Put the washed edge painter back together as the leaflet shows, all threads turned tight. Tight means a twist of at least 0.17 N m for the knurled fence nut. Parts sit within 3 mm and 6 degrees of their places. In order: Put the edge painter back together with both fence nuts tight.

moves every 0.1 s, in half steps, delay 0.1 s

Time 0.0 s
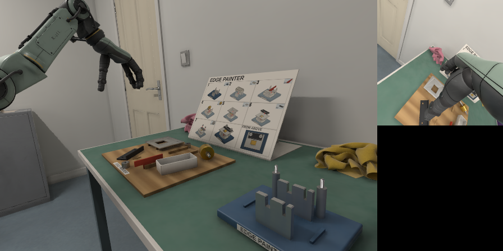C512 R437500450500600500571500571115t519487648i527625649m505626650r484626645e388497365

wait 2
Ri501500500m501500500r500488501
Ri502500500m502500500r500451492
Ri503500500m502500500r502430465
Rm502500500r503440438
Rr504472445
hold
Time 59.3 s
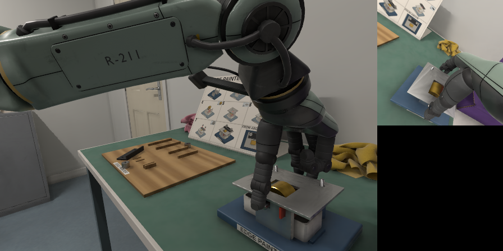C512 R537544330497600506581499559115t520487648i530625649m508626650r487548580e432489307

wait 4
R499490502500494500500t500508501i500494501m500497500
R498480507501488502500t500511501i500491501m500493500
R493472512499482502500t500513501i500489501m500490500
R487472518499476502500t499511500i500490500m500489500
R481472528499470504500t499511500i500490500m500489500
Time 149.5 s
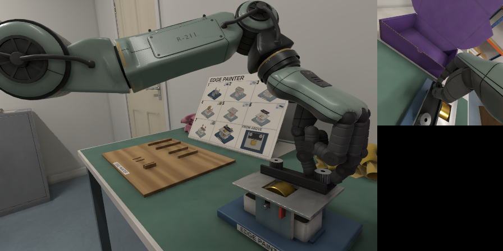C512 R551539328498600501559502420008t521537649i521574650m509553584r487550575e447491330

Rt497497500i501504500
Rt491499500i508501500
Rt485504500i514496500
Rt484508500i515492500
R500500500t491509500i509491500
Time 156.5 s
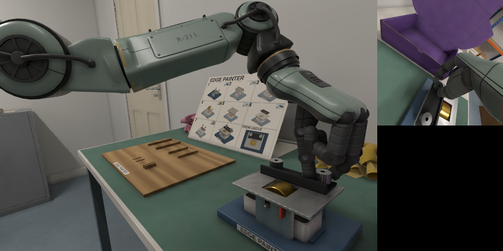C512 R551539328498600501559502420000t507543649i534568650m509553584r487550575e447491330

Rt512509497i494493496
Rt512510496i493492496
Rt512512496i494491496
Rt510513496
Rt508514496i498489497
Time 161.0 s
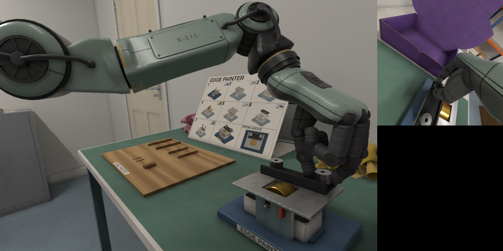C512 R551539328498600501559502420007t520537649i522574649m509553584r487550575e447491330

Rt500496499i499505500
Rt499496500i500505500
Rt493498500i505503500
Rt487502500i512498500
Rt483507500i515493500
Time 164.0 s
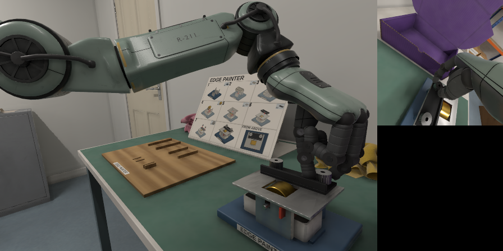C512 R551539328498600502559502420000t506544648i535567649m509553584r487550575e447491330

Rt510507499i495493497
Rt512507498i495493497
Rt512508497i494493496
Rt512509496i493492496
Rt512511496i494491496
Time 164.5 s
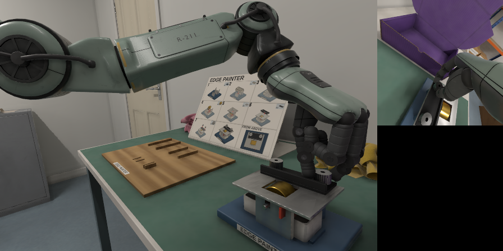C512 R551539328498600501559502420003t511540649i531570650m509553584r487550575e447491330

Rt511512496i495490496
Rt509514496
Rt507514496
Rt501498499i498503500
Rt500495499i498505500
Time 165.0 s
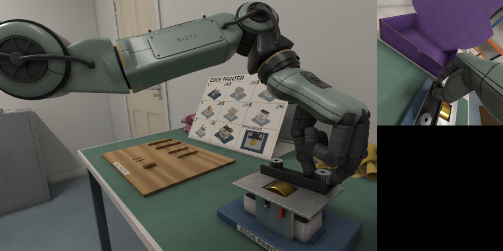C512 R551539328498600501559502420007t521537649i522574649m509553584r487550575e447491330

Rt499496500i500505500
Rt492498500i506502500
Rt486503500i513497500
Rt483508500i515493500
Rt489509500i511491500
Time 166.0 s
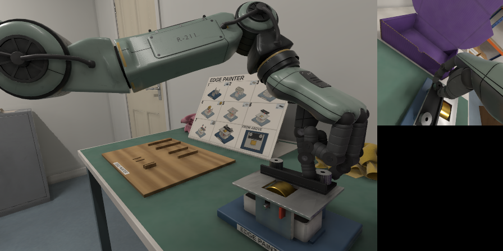C512 R551539328498600502559502420000t506544649i535567649m509553584r487550575e447491330

Rt511507498i495493497
Rt511508498i494493497
Rt512509497i493493496
Rt512510496i493492496
Rt512511496i494491496
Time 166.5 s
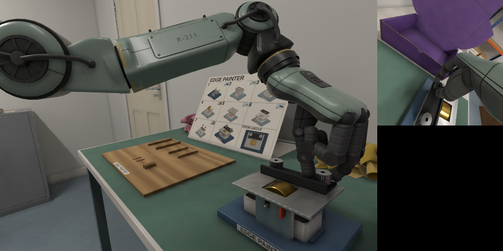C512 R551539328498600501559502420004t512539649i530571650m509553584r487550575e447491330

Ri496489496
Rt508514496
Rt502500499i498502500
Rt501496499i499505500
Rt499496499i499505500
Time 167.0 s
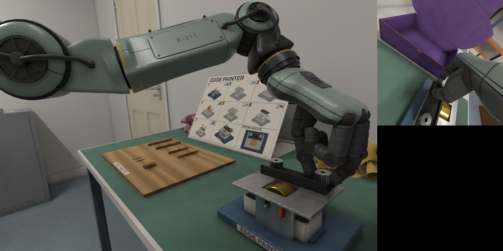C512 R551539328498600501559502420008t522537649i521574649m509553584r487550575e447491330

R500500500t495497500i504503500
Rt488501500i511499500
Rt484506500i515494500
Rt485509500i513492500
Rt494509500i505491499
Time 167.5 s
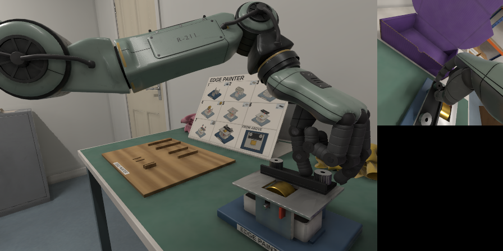C512 R551539328498600501559502420011t510535648i531577650m509553584r487550575e447491330

Rt504511499i498490498
Rt508513498i493488497
Rt510508499
Rt510507499
Rt511507499i496493497
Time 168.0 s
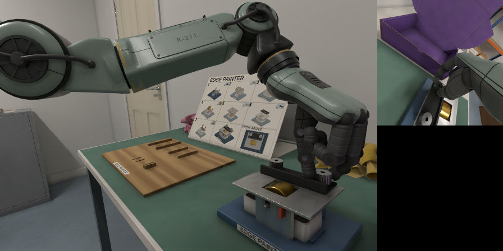C512 R551539328498600502559502420000t506543648i534568649m509553584r487550575e447491330

Rt511508498i495493497
Rt512509497i494493496
Rt512510496i493492496
Rt512511496i493491496
Rt511512496i494490496
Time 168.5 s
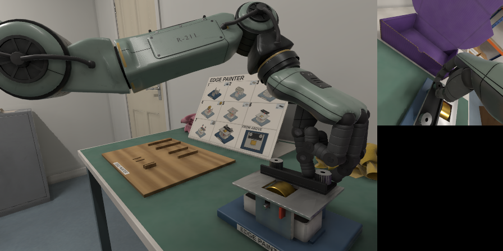C512 R551539328498600501559502420004t513539649i529572650m509553584r487550575e447491330

Rt509514496
Rt503501499i497501500
Rt501498499i499504500
Rt500496499i499505500
Rt498497500i502504500
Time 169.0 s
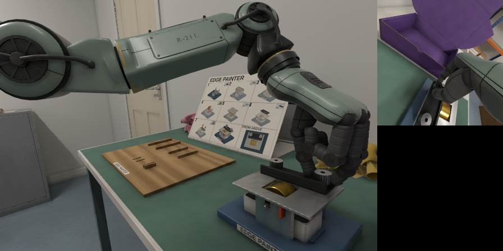C512 R551539328498600501559502420009t521536648i521576650m509553584r487550575e447491330

Rt491499500i508501500
Rt485504500i514496500
Rt484508500i515492500
Rt490509500i509491500
Rt500510500i501490499
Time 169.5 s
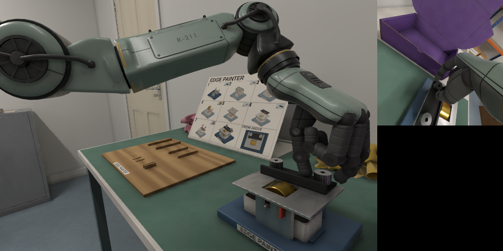C512 R551539328498600501559502420008t507537648i535575650m509553584r487550575e447491330

Rt506512499i494488497
Rt509512498i493488496
Rt510508499i495493497
Rt510507499i495493497
Rt511507498i494494497
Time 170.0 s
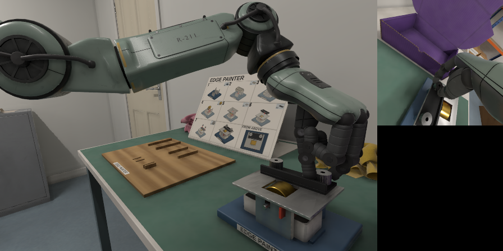C512 R551539328498600502559502420000t506544649i535567649m509553584r487550575e447491330

Rt512508497i494493496
Rt512509497i493492496
Rt512511496i494491496
Rt511512496i494490496
Rt510513495
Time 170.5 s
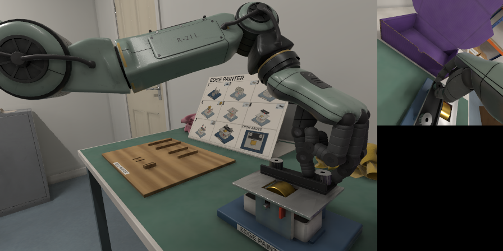C512 R551539328498600501559502420006t515538649i527573650m509553584r487550575e447491330

hold
Rt501499499i498502500
Rt500496500i499505500
Rt499496500i500505500
Rt493498500i505503500
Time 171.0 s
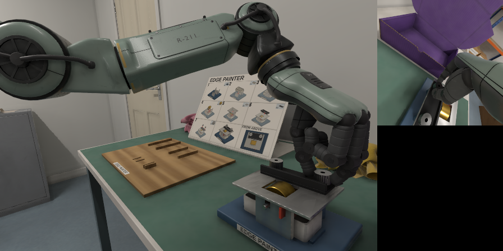C512 R551539328498600501559502420010t522535648i521576649m509553584r487550575e447491330

Rt487502500i512498500
Rt483507500i515494500
Rt488509500i512491500
Rt496510499i504491499
Rt505511499i497489498
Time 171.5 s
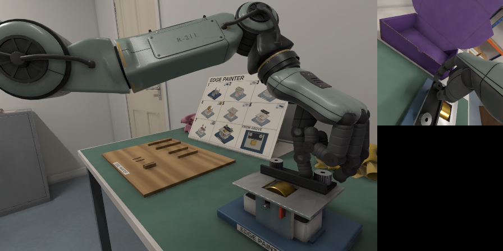C512 R551539328498600502559502420005t505538649i537573650m509553584r487550575e447491330

Rt509512498i493488496
Rt510508500i494492498
Rt510507499
Rt511507498i495493497
Rt511508497i494493496
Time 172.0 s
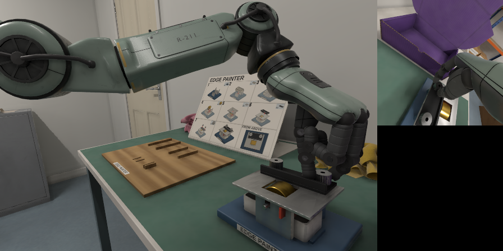C512 R551539328498600501559502420000t507542649i534568650m509553584r487550575e447491330

Rt512509497i494493496
Rt512510497i494492496
Rt511512496i494491496
Rt510513496i495490496
Rt508514496
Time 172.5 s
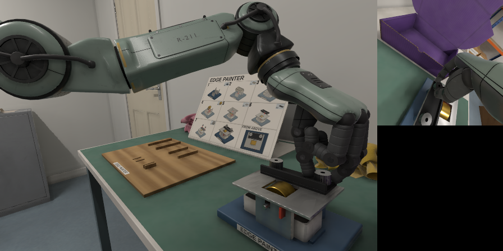C512 R551539328498600501559502420006t516538649i526573650m509553584r487550575e447491330

Rt503500499i498501500
Rt501497499i499504500
Rt500496499i499505500
Rt496497500i502503500
Rt489500500i509500500
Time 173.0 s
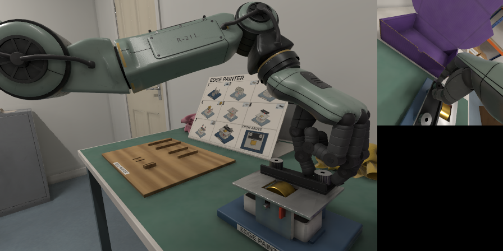C512 R551539328498600501559502420011t521535648i521577649m509553584r487550575e447491330

Rt484505500i514495500
Rt485509500i514492500
Rt492509500i507492500
Rt502510499i499490498
Rt508512499i494488497
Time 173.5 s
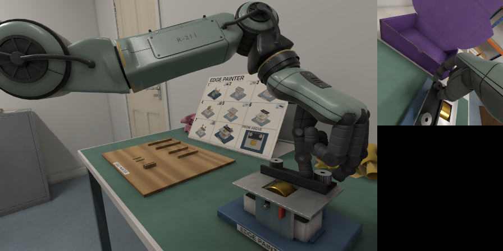C512 R551539328498600502559502420003t504540649i538571650m509553584r487550575e447491330

Rt509512498i494488496
R500500500t510508499i495493497
Rt510507499i495493497
Rt511507498i494493497
Rt512508497i494493496
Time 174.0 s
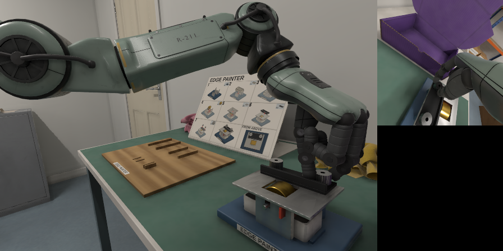C512 R551539328498600501559502420000t507543649i533568649m509553584r487550575e447491330

Rt513509497i494492496
Rt513510496i494491496
Rt511512496i494490496
Rt510513496
Ri499488497
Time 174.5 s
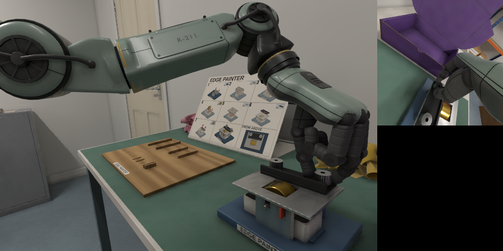C512 R551539328498600501559502420007t518538649i524574649m509553584r487550575e447491330

Rt501498499i499503500
Rt500495499i499505500
Rt497496500i500504500
Rt491498500i506502500
Rt485503500i513497500
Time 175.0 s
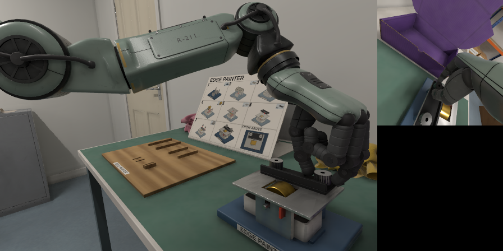C512 R551539328498600501559502420013t522534648i521578649m509553584r487550575e447491330

Rt484508500i515493500
Rt489509500i510491500
Rt498510500i502491499
Rt506512499i496489497
Rt509513498i493488496
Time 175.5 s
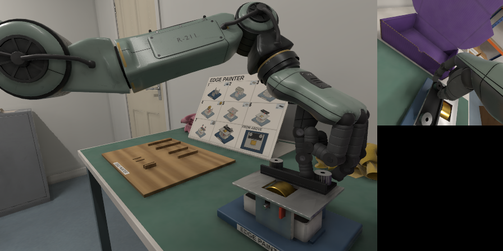C512 R551539328498600502559502420001t504542649i537570650m509553584r487550575e447491330

Rt510507499i495492498
Rt510507499
Rt511507499i495493497
Rt512508498i494493496
Rt512509497i493493496
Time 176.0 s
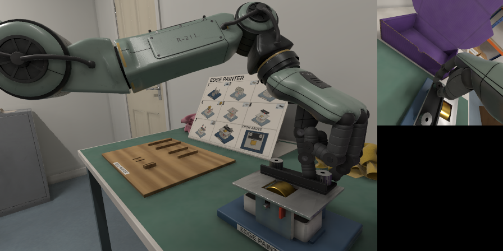C512 R551539328498600501559502420000t508542649i533568650m509553584r487550575e447491330

Rt513510496i494492496
Rt512511496i494490496
Rt510512495i495489496
Rt508513495
Rt502499499i498501500
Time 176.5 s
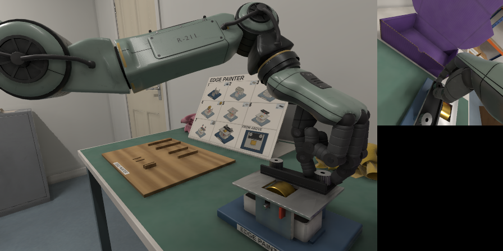C512 R551539328498600501559502420007t520537649i523574650m509553584r487550575e447491330

Rt500496500i500505500
Rt499496500
Rt494498500i504503500
R500500500t487501500i510499500
Rt483506500i514494500
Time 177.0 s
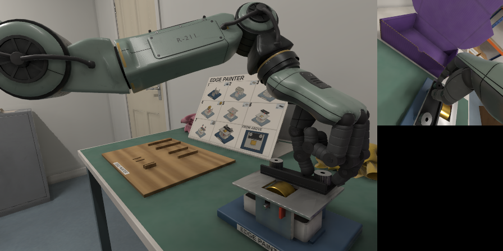C512 R551539328498600501559502420013t521533648i522579650m509553584r487550575e447491330

Rt485509500i513492500
Rt494510499i506491499
Rt504511499i498490498
Rt509513498i494488497
Rt511508500i494492498
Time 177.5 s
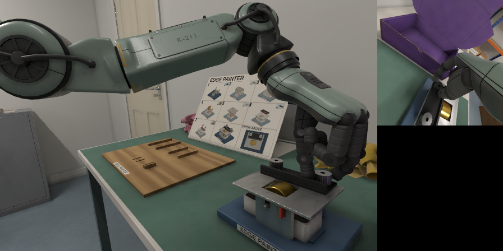C512 R551539328498600501559502420000t505543648i536568649m509553584r487550575e447491330

Rt510507499
Rt510507499i495493497
Rt511508497i495493496
Rt512509497i494493496
Rt512509496i493492496
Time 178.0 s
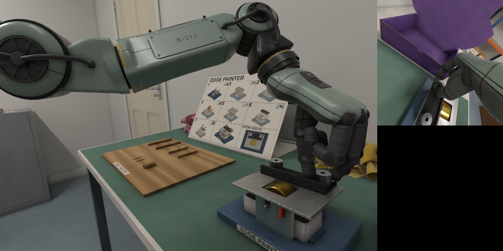C512 R551539328498600501559502420001t509541649i532569650m509553584r487550575e447491330

Rt512511496i494491496
Rt511512496i495490496
hold
Rt503500499i497501500
Rt500497499i498503500
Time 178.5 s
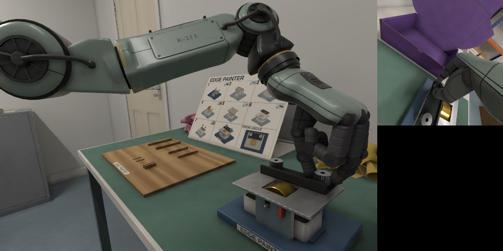C512 R551539328498600501559502420007t521538649i523574649m509553584r487550575e447491330

Rt499495500i498505500
Rt497497500i501503500
Rt491499500i508501500
Rt485504500i514496500
Rt484508500i515492500
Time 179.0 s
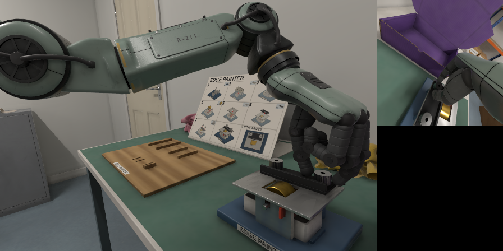C512 R551539328498600501559502420013t518533648i523579650m509553584r487550575e447491330

Rt490509500i509491500
Rt500510500i501490499
Rt507512499i495489497
Rt509513498i493488496
Rt510508499i494493497
